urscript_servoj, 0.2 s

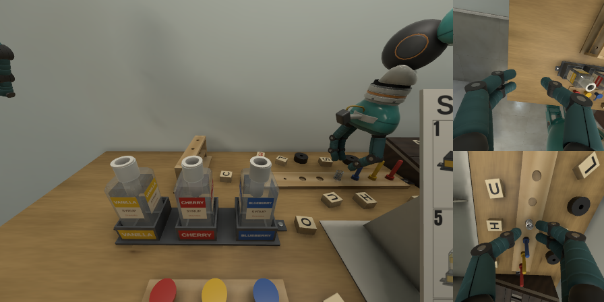R joints 91 68 -98 90 95 -59 28, 518 -303 77, 7 3 -100, 98 21 7, 23, tips 0 -20 145, 12 19 146, -12 19 147. L joints 99 90 -82 105 -75 86 -50, 440 367 259, 0 0 -100, 8 -100 0, 40, tips 0 29 145, 12 -28 147, -12 -28 146. Torso joints 470. Base. Head 0 30. Camera 198 0 286, 87 0 -50, 0 -100 0
servoj([1.5806, 1.1815, -1.7018, 1.5736, 1.6601, -1.0308, 0.4914]) # right
rq_move(209) # right
set_thumb([0.000, -0.020, 0.145]) # right
set_index([0.012, 0.019, 0.146]) # right
set_middle([-0.012, 0.019, 0.147]) # right
servoj([1.7196, 1.5708, -1.4347, 1.8260, -1.3177, 1.4963, -0.8768]) # left
rq_move(174) # left
set_thumb([0.000, 0.029, 0.145]) # left
set_index([0.012, -0.028, 0.147]) # left
set_middle([-0.012, -0.028, 0.146]) # left
set_torso([0.470])
set_base([0.000, 0.000, 0.0000])
set_head([0.0000, 0.5193])

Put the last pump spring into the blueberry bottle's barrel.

servoj([1.5670, 1.1714, -1.7048, 1.5625, 1.6463, -1.0174, 0.4989]) # right
set_thumb([0.000, -0.021, 0.145]) # right
set_index([0.012, 0.020, 0.146]) # right
set_middle([-0.012, 0.020, 0.147]) # right
rq_move(173) # left
set_middle([-0.012, -0.029, 0.146]) # left
set_head([-0.0020, 0.5193])
